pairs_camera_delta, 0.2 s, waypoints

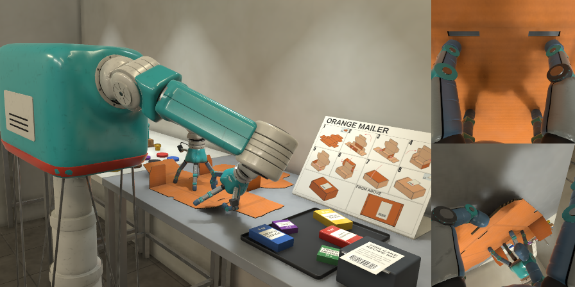R 7 161 1157, -52 58 63, -48 -81 34, 47, tips 0 -31 111, 96 0 108, 0 30 111, -96 0 109. L -73 137 1396, -4 98 22, -1 -22 98, 126, tips 0 72 124, 72 0 123, 0 -73 123, -73 0 123. Base. Camera 448, 4 -98 -21

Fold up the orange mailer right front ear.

R: position x=-3 y=-10 z=+4 rotation rx=+4.1 ry=-0.7 rz=+3.8 grip=-5 thumb thumb_x=+0 thumb_y=+5 thumb_z=-1 index index_x=+0 index_y=+0 index_z=+0 middle middle_x=+0 middle_y=+0 middle_z=+0 ring ring_x=+0 ring_y=+0 ring_z=+1 | L: position x=-1 y=+11 z=+3 rotation rx=+0.4 ry=-0.2 rz=+0.2 grip=-9 thumb thumb_x=+0 thumb_y=-2 thumb_z=+1 index index_x=-9 index_y=+0 index_z=+3 middle middle_x=+0 middle_y=+10 middle_z=+4 ring ring_x=+2 ring_y=+0 ring_z=+1 | base forward=+0 left=+0 turn_left=+0.0
